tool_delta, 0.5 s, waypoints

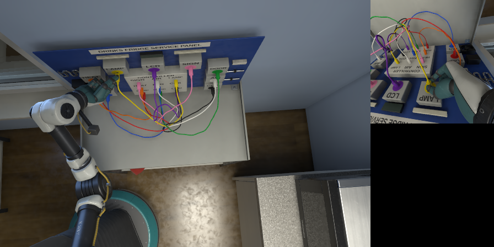R -229 933 314, 65 12 75, -18 98 0, 0, tips 18 39 124, 16 59 126, 7 45 63, -10 43 56, -22 42 50. Base. Camera 1270, 0 98 18, 100 0 0

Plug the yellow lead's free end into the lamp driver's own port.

R493498507495500495500t503534481i507463479m500500500r500500500l500500500 B500500500
